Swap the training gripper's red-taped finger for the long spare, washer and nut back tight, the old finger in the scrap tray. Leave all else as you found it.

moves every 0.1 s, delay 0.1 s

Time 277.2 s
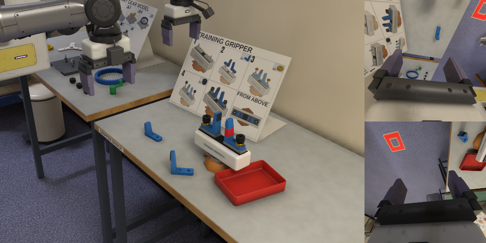C530 R458602468500600500578500562094e378569462 L500605560500600500422500438094e478560639

hold
B501500503
B502500510
B505500520
B508500530
B511499540
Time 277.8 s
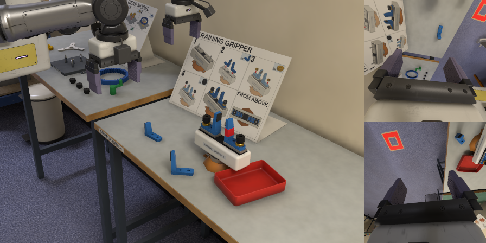C530 R463602471500600500576500565094e382569462 L501605565500600500424500435094e476560641

B513499549
B515499558
B517498565
B519496570
B521495575
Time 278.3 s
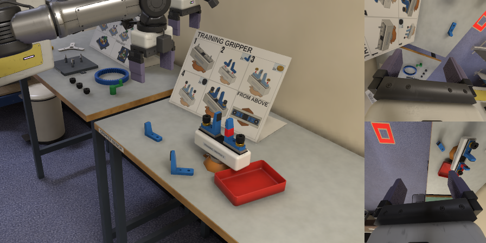C530 R485602490500600500561500579094e405569464 L503605589500600500439500421094e464560658

B521494579
B521493581
B521491582
B521489582
B520489581
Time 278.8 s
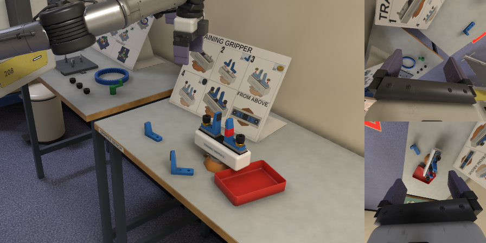C530 R506602521500600500536500593094e437569473 L495605621500600500465500406094e438561676

B518489578
B516488573
B514488567
B512489561
B510490554
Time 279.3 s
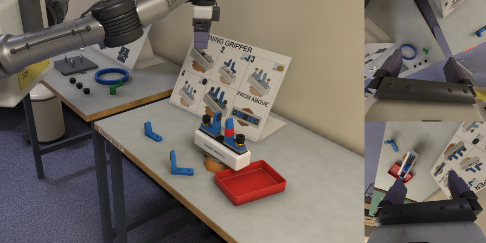C530 R515602552500600500509500600094e463569488 L478605645500600500491500400094e408561683

B508491546
B506493536
B504495526
B502496516
hold
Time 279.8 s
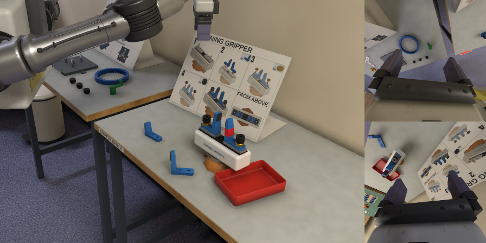C530 R516602568500600500495500600094e473569499 L465605655500600500505500400094e389560683

hold
hold
hold
hold
R500500499500501500460
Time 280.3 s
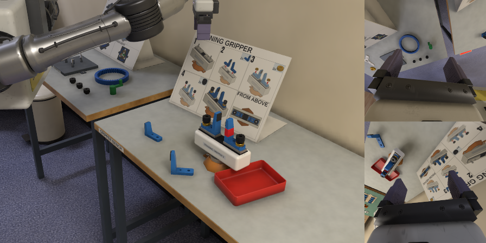C530 R516602568500600500495500600094e474569499 L465605655500600500506500400094e388560682

R501500497500505500460
R502500494500511500460
R504500489500522500460
R507500484500531500460
R508500479500539500464
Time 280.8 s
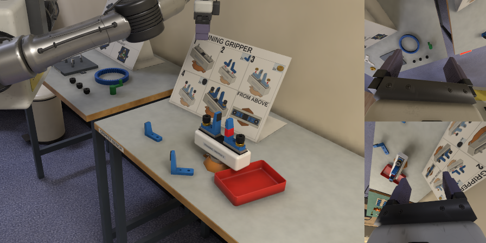C530 R517602565500600500518500598068e474569497 L465605655500600500506500400094e388560682

R509499477500543500500
R509499477500544500500
R509500477500545500500
R509500476500545500500
R508500476500545500500
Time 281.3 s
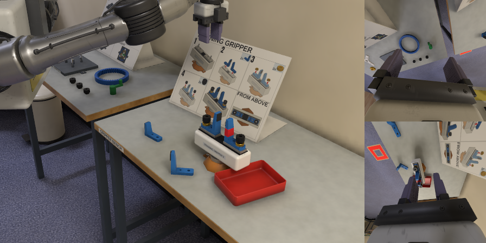C530 R522602553500600500583500556036e475568487 L465605655500600500506500400094e388560682

R509500476500545500500
R509500477500545500500
R509500477500545500500e498493485
R509500477500545500500
R509499476500545500500
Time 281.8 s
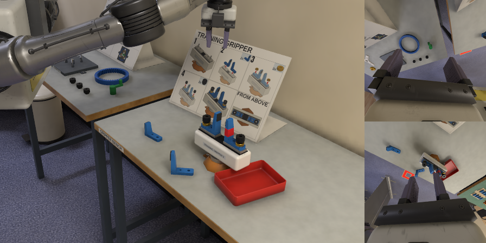C530 R526602540500600500597500477036e475565478 L465605655500600500506500400094e388560682

R508500477500544500500
R509500477500544500500
R509500477500545500500
R509501476500545500500
R508503477500545500500
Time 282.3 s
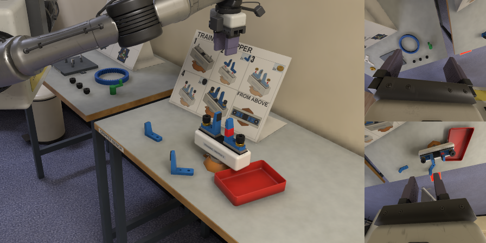C530 R531602528500600500549500413036e474564471 L465605655500600500506500400094e388560682

R508512476500545500500
R509521477500545500500e499503486
R509533476500545500500e501507486
R509540477500545500500
R509546476500545500500
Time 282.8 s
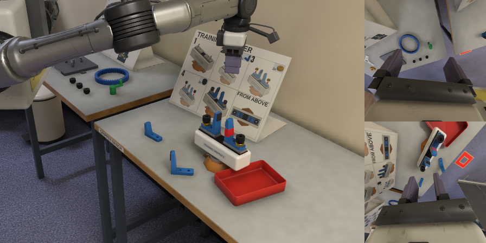C530 R536613515500600500469500405036e474565463 L465605655500600500506500400094e388560682

R509546477500544500500
R508544477500544500500
R508539478500544500500
R508532479500539500500
R507525482500532500500
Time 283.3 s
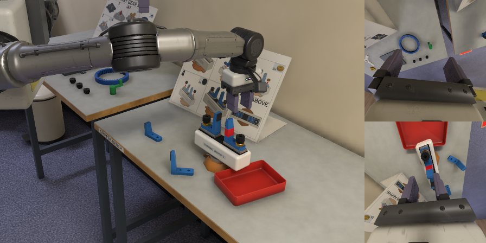C530 R540635503500600500410500457036e475574456 L465605655500600500506500400094e388560682

R504516488499523500500
R502510493500514500500
R502504497500507500500
R501501499
hold
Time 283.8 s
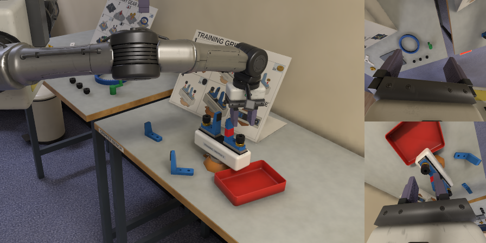C530 R542642499500600500401500486036e475578455 L465605655500600500506500400094e388560682

hold
R500504500
R500508500
R499516500
R499521500
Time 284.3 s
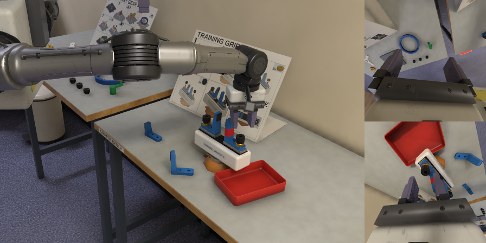C530 R542644499500600500401500486036e476579455 L465605655500600500506500400094e388560682

R499524500
R500521501
R500518501
R500514500
R500509500
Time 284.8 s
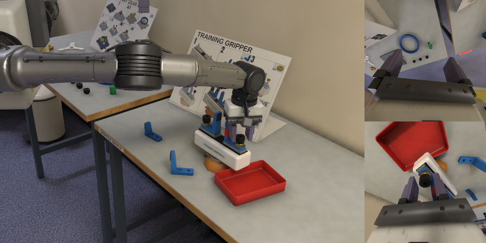C530 R542655499499600500401499486036e477585456 L465605655500600500506500400094e388560682

R500506500
hold
hold
R501499500500500500478
hold
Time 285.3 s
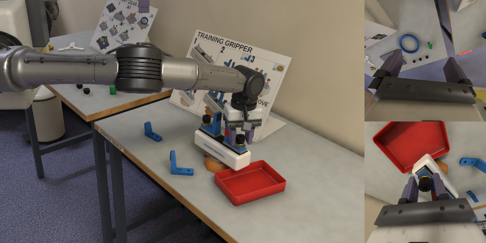C530 R542657499500600500401500486036e477586456 L465605655500600500506500400094e388560682

R500500500
hold
hold
hold
R500500500500500499500
hold
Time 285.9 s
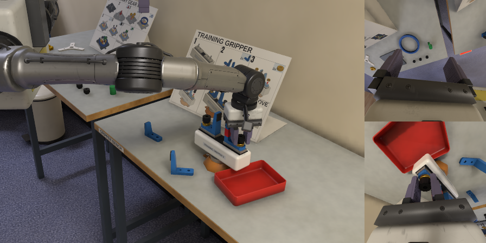C530 R542657499499600500401499486024e477586456 L465605655500600500506500400094e388560682

hold
R500500500500477500500
R500500500500453500500e500502499
R500500500500443500500
R500500500500443500500
